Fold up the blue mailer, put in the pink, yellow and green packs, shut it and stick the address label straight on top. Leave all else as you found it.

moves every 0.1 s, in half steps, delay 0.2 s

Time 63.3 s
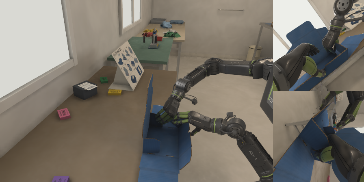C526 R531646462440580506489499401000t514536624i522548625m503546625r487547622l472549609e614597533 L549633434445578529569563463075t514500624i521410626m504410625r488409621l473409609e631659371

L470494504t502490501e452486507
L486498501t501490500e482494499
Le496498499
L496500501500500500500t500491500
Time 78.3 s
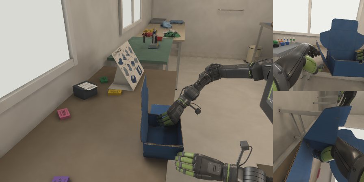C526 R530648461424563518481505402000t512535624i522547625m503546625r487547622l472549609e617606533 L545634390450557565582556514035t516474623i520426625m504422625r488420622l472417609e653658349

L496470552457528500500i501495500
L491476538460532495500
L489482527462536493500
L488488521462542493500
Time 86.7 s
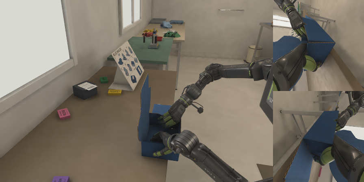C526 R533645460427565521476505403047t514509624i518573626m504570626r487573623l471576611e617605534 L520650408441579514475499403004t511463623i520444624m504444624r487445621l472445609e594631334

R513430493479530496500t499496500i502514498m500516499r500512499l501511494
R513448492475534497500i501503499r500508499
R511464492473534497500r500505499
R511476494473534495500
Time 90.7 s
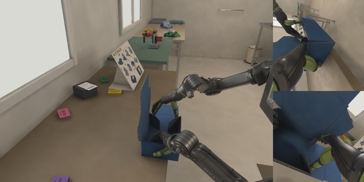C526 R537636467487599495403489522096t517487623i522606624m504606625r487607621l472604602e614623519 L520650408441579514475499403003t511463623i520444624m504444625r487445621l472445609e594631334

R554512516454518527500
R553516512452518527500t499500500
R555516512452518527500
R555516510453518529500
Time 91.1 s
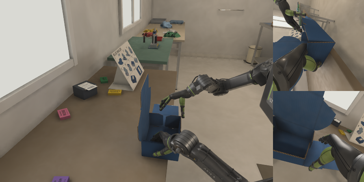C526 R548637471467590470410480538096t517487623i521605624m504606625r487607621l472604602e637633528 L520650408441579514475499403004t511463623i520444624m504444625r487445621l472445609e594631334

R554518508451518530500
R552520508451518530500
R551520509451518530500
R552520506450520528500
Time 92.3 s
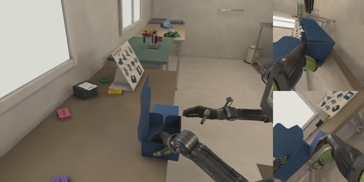C526 R576652476419509442441492580096t515487623i521605625m504606625r487607621l472604602e704650484 L520650408441579514475499403004t511463623i520444624m504444625r487445621l472445609e594631334

R461508509
R455494511
R457492508
R471496506
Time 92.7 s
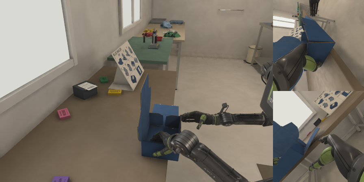C526 R569657479419509442441493580096t515487623i521605625m504606625r487607621l472604602e697653485 L520650408441579514475499403004t511463623i520444624m504444625r487445621l472445609e594631334

R488498502
hold
hold
hold
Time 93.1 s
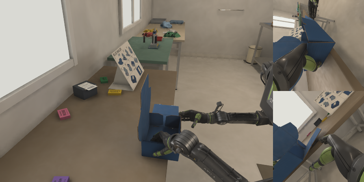C526 R566657479419509442441493580096t515487623i521605625m504606625r487607621l472604602e694654487 L520650408441579514475499403004t511463623i520444624m504444625r487445621l472445609e594631334

hold
R496502501
R494502501
hold
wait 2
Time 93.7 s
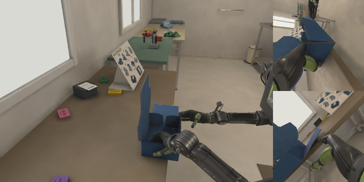C526 R565657479419509442441493580096t515487623i521605625m504606625r487607621l472604602e694655487 L520650408441579514475499403004t511463623i520444624m504444625r487445621l472445609e594631334

R495492507515494503500t500512502i500488501m500488500r500488500l501491505
R494480511530490507500
R491458506542494504500t500514501i500488500m500488500r500488500l500491504
R491440494547500499500t500510500i500490500m500488500r500488500l500491503e486486566
R486430482552502494500t500509500i500489500m500488500r500488500l500492502e469476593
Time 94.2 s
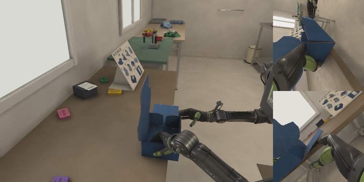C526 R565654481421515440438480576081t515498625i521593626m504596625r488596621l473596606e692653495 L520650408441579514475499403004t511463623i520444624m504444625r487445621l472445609e594631334

R485430472555500492500t500510500i501491500m500489500r500489500l500491501
R483436465557496489500t500503500i501500500m499500500r500496500
R482442457557492487500t500513498i500495499m500498499r500497500l500496500
R479450451552488486500t501524496i500488499m500494499r500499500
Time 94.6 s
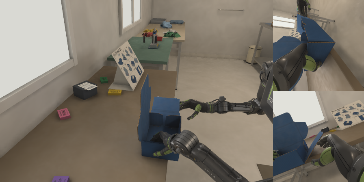C526 R563640477422540451437454563056t515510625i521581626m504582625r488582622l472585609e681647516 L520650408441579514475499403004t511463623i520444624m504444625r487445621l472445609e594631334

R476458448548486485500t502531493i500483497m500489498
R475466446546480483500t499492501i500503501m500499501
R476472450541472482500i500510501
R477476464537466481500i501513501
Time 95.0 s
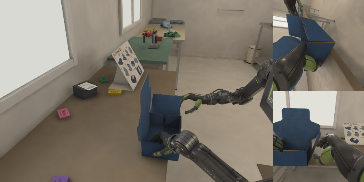C526 R559631467432564465427442537021t517536620i521569624m504575624r488581622l472582609e657641526 L520650408441579515475499403004t511463623i520444624m504444625r487445621l473445609e594631334

R476480478533464480500i501508500
R477488484530458478500
R475492484531454480500
R473498485534452485500
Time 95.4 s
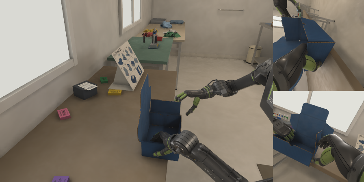C526 R555627461451582471414449501051t515514624i521582625m504579626r488581622l472582609e638627534 L520650408441579515475499403004t511463623i520444624m504444625r487445621l473445609e594631334

R472506483537450491500i501502500
R471514485540452498500
R467520488542452508500i501501500
R462526495543452520500
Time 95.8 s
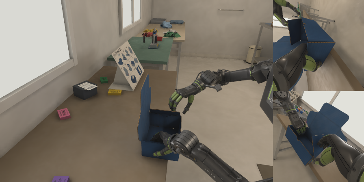C526 R550627458468593481417463459052t515514624i521582625m504579626r488581622l472582609e627614536 L520650408441579514475499403004t511463623i520444624m504444625r487445621l473445609e594631334

R457528500538454529500i501500501
R456526504530460531500
R458522506522466528500i500499500
R474516505512478518500i500498500
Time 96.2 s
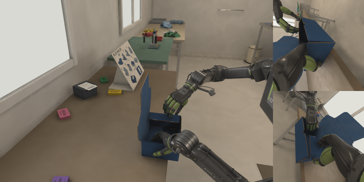C526 R540633458455589496446469421053t515514624i522583626m504579626r488581622l472582609e623609535 L520650408441579514475498403004t511463623i520444624m504444625r487445621l473445609e594631334

R490506502505492507500i499497500
Ri499497500
Ri499497499
Ri500497499
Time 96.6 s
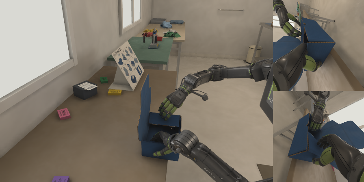C526 R537634459448585496457470415052t515514624i521582626m504579626r488581622l472582609e622609536 L520650408440579514475498403004t511463623i520444624m504444625r487445621l473445609e594631334

hold
hold
hold
R496504499t500501500i500498500m500498500r500499500l500498500
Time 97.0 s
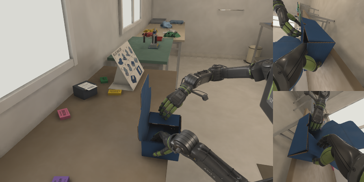C526 R537634459448585496457470415051t515514624i521580625m504579626r488581622l472582609e622609536 L520650408441579514475498403003t511463623i520444624m504444625r487445621l473445609e594631334

R489512498506496501500t500505500i500495500m500494500r500495500l500494500
R485522497512492500500l500494500
R486526499514492499500t501500500m500494500r500495500l500494500
R490526502512492500500i500501501m500494500r500495500l500494500
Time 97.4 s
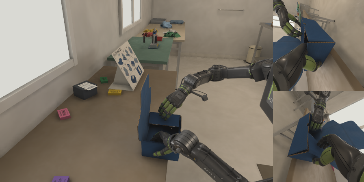C526 R536636459448585498459472413047t514515624i521578625m504576626r488578622l472578609e621609534 L520650408440579514475498403004t511463623i520444624m504444625r487445621l473445609e594631334

R493524505514492499500m500494500r500495500l500494500
R493524507514492499500t500507499i500497500m500498499r500495500l500497500
R493526507514492499500t500509499
R493526507514492497500i500496499
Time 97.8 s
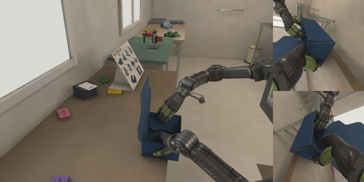C526 R534640459448585503464481409044t515515624i521578626m504570626r488571622l472571609e619608533 L520650408440579514475498403004t511463623i520444624m504444625r487445621l473445609e594631334

R493524507514492497500t500506500i500496500m500497500r500498500l500499500
R493522507514492499500i500496500m500496500r500497500l500498500
R493514505514492499500t500503500m500496500r500497500l500497500
R491504506514492499500t500505499i500495499m500495499r500496500l500496500
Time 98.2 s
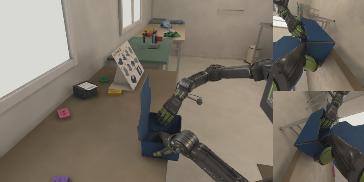C526 R533646461448585509471492405031t515525624i521572625m504570625r488568622l472570609e617607532 L520650408441579514475498403003t511463623i520444624m504444625r487445621l473445609e594631334

R491500508514492499500t500506499i500495499m500495500
R491498508512492500500t500506499i500495499m500495500r500497500l500497500
R491496508508496500500t500506498i500494499m500495499
R489496508t500507498i500493499m500494498r500497500l500498500
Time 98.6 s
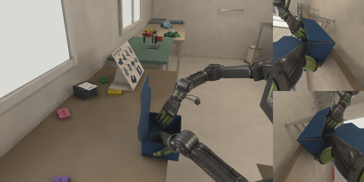C526 R532646462448584513476500403024t516529623i521570625m504567625r488564622l472566609e614605531 L520650408441579514475498403003t511463623i520444624m504444625r487445621l473445609e594631334

R491496506t500508498i500492498m500493498r500498499
R493496505t500508498i499492498r500497499
Rt500510497i499491498m500493498l500499500
Rt500511497
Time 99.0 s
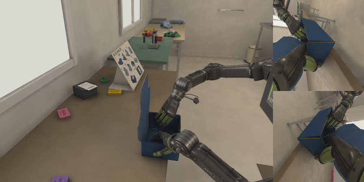C526 R531646462447584514478503403021t516531623i521568625m504566625r488563621l472564609e614605530 L520650408441579514475498403004t511463623i520444624m504444625r487445621l473445609e594631334

Rt500512497i500491498
Rt501513496i500490498m501493498
Rt501514496m501492498
Rt501515495i499489497
R495496505
Rt500517494i499488497m500491497r500497499
R495494505
R495494507t501519493i500487496m500490496
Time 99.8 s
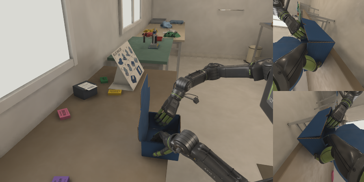C526 R531645462447584514478503402020t516532623i521567625m504565625r487562621l472563609e614604530 L520650408441579514475499403004t511463623i520444624m504444625r487445621l473445609e594631334

R495492507t501522492i500485496m500488496l500499500
hold
Rt502523491i499484495r501496499l501498500
hold
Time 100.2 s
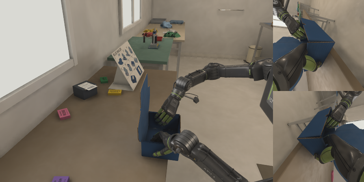C526 R531644463447584514478503402019t516532623i521567625m504565625r487562621l472563609e614604530 L520650408441579514475499403004t511463623i520444624m504444625r487445621l473445609e594631334

Rt502524490i499484495m501488496l500498500
hold
hold
Rt501523491m500490497r500497499l500499500
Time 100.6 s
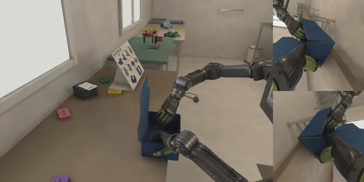C526 R531645463447584515478503403011t516535622i521562624m504561625r488560621l472560609e614604531 L520650408441579514475499403004t511463623i520444624m504444625r487445621l473446609e594631334

hold
Rm500490497l500497500
Rt502521491i500491497m501490496
R495502497497498507500t501518493i500493498l501499500
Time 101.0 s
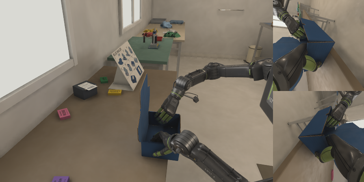C526 R531645464448584515477503403004t516538622i521557623m504558624r488559621l472560609e614604531 L520650408441579514475499403004t511463623i520444624m504444625r487445621l473446609e594631334

R495510497497496517500t501516494i500494499m501492497r500499500l501499500
R495518497495496519500t500515495i500496499
R495524497497498515500t500514495m500493497
R495526497498500509500t500513495i500497499
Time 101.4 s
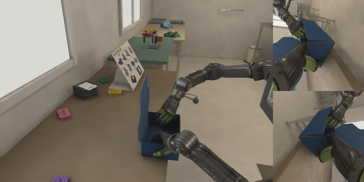C526 R530647464440579513480500402005t516537622i521557624m504557625r488559621l473558609e617606532 L520650409441579513476498403004t511463623i520444624m504445624r487445621l473446609e594631334

R495528497498500502500i499498499m500494497
R497530496t503513496l500499500
R497534496i500496499m500496499
R498534498
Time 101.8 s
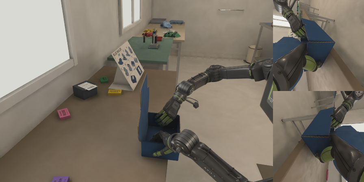C526 R530648464436576512480498402005t513536622i521556623m504556624r488558621l473558609e618608532 L520650408440579513476498403004t511463623i520444624m504445625r487445621l473446609e594631334

R498532498i500497499l500499500
hold
Rl500498499
hold
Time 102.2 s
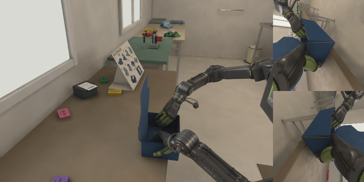C526 R530649464437577512480498402005t512536623i521555623m504556624r488558621l472557609e618608532 L520650408440579513476498403004t511463623i520444624m504445625r487445621l473446609e594631334

hold
R496524499t505517493i500496498m501496498 L504526499
R496518499t506524490i500492497m501494497r500498500 L504520499
R496510499t506525489 L504514499
R498502498t506526489i499490497m500492497e501496504 L506506499
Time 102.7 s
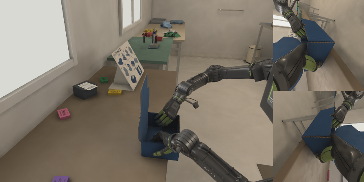C526 R530649464438577512480499402004t513536623i521555623m504556624r488558621l472557609e618608532 L520650408441579513476498403004t511463623i520444624m504445625r487445621l473446609e594631334

R498496498t505526489r500498499 L506500499
R498490498i499490496 L506496499
R500490498
R502492498499500504500 Li500513494
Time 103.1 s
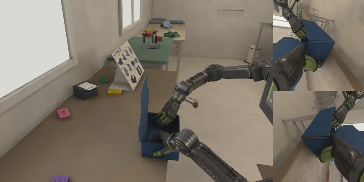C526 R529648464438578512480499402004t513537623i520555624m503556625r488557621l472557609e617607533 L520649408441580513475498403004t512463623i520443624m504444625r487445621l473446609e594631334

L504498501t504482493i500509496m500506497r500502499
Lt504480492i500510496
R502496498 Lt504476490i500512495m501507497 B501500500
Lt504475488i500513494m501508496 B508500500
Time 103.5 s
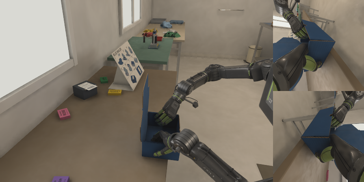C526 R529647464437577512480499402004t513536623i520555624m503556625r488557621l472557609e618607533 L521649408441580514474498403004t513463623i520443624m504444625r487445621l473446609e594631333

B520500500
B534500499
B543500499
B546500499
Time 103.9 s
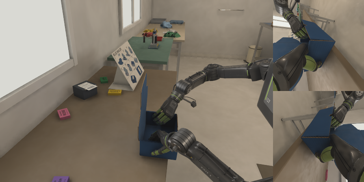C526 R520647466437576512480499402004t513536623i520555624m503556625r488557621l472557609e610607534 L511648410441579514474498403004t513462622i521443624m504444625r487445621l473446609e586631335

B543500500
B534500500
B521500500
hold
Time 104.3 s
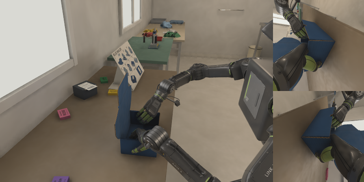C526 R502648469438577512480499402004t513536623i520555624m503556625r488557621l472557609e592607538 L493649414442580514474498403004t513463622i521443624m504445625r487445621l473446609e568630338

hold
hold
Rm501491496l499499500
Lt503475489r501502499
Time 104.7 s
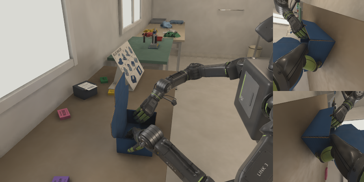C526 R503647469437576512480499402004t513536623i520555624m503556625r488557621l472557609e591607538 L494649413441580514474498403004t513463622i521443624m504444625r487445621l473446609e567631338

hold
hold
hold
R502500498 L504500501t502478492i499512496m500507497
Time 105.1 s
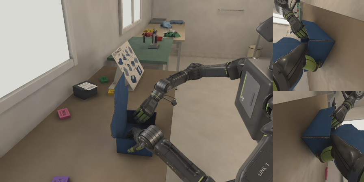C526 R502648469437577512480499402004t513536623i520555624m504556625r488557621l472557609e590607538 L493649414442580514474498403004t513463622i521443624m504444625r488445621l473446609e566631339

R502506498 L504502501t501490496i499505498m500503498r500501500
R502512498 L502504502t500501500i500499500m500499500r500499500
R502514498 L502502500t500502500i500497500m500497500r500497500l500497500
R502518498 L502494500t500503500i501495500m500495500r500495500l500495500
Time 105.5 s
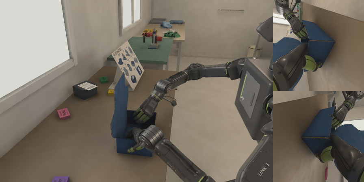C526 R502648469437577512480499402004t513536623i520555623m504556625r488557621l472557609e591607538 L493649414442580514474498403006t512464623i521443624m504444625r488445621l473446609e566631339

R502520498 L502486500t501512500i500487500m500486500r500485500l500487500
R502522500 L504476497502498500500t502527500i500476501m500480500r500474501l499475501
L509470494506496499500t502535501i500468502m500469501r500467501l497467499
Rm501492496l501498500 L515464491509494496500t501526501i500476501m500476501r500477500l498473497
